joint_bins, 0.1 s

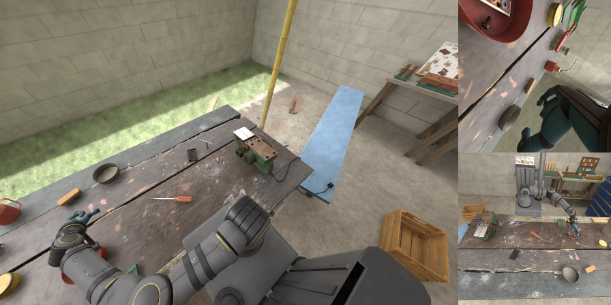R joints -97 92 -83 70 -131 -29 149, 499 425 940, 69 -53 -49, 53 84 -15, 30, tips 13 10 91, 13 69 91, 6 36 62. Torso joints 594. Base. Head -38 52. Camera -2 114 1560, 49 -39 -78, -62 -78 0

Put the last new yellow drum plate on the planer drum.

129 124 134 128 124 111 111 95 128 128 128 128 128 128 128 128 128 128 128 128 128 128 128
